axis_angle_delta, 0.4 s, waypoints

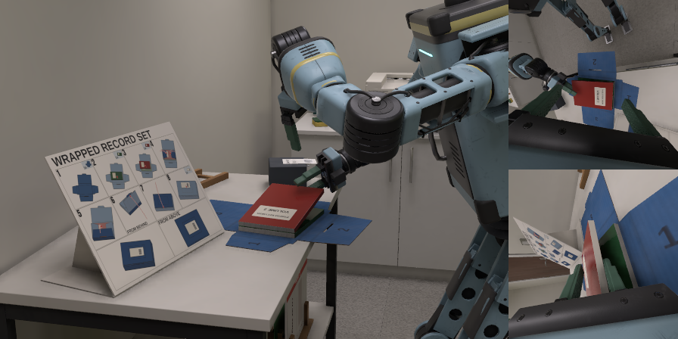R 417 -145 70, 83 38 -40, -19 -49 -85, 37. L 396 105 275, -19 -43 -88, 56 69 -46, 110. Base. Camera 423 1621 564, 6 -97 -24, -100 -6 -1

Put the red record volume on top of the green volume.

right position: -0.1 -0.1 -1.9; rotation: -0.94 0.35 0.02 8.0; gripper: 4.0
left position: 0.0 0.0 0.0
base: 0.0 0.0 0.0
